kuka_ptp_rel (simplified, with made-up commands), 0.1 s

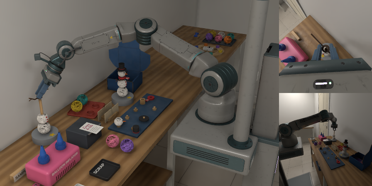R joints 17 69 68 70 121 -42 -6, 765 255 228, 38 45 -81, 76 -65 0, 24. Torso joints 588. Base. Camera -260 1284 952, 41 -79 -46, -89 -46 -1

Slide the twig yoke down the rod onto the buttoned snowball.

PTP_REL {A1 -0.13, A2 0.79, A3 -0.58, A4 0.12, A5 -0.56, A6 0.89, A7 0.14}
GRIP(20.3)
